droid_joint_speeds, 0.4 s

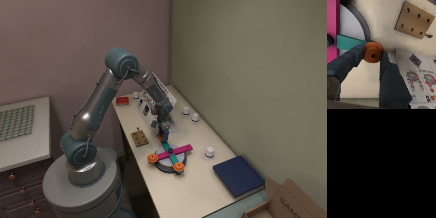R joints -29 33 117 19 28 -2, 439 266 104, -4 15 -99, -25 96 16, 42. Torso joints 212. Base. Camera 296 -671 1022, 13 78 -61, 99 -16 0

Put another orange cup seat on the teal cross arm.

[0.00, 0.04, 0.01, 0.03, -0.04, -0.03, 0.61, 0.000, 0.000, 0.000, 0.000]
